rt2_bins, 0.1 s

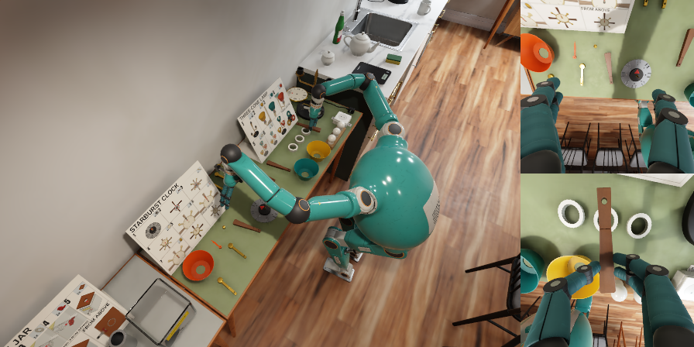R 491 -188 132, 0 1 -100, 21 -98 -1, 16, tips 0 -18 145, 12 15 147, -12 16 147. L 519 481 291, 0 0 -100, 0 -100 0, 126, tips 0 75 145, 12 -74 147, -12 -74 147. Base. Camera 69 986 1298, 33 -51 -80, -84 -55 0

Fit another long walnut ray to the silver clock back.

0 128 128 128 128 128 128 252 128 128 128 128 128 128 128 128 128 128 128 128 128 128 128 0 128 128 128 128 128 128 128 128 128 127 134 128
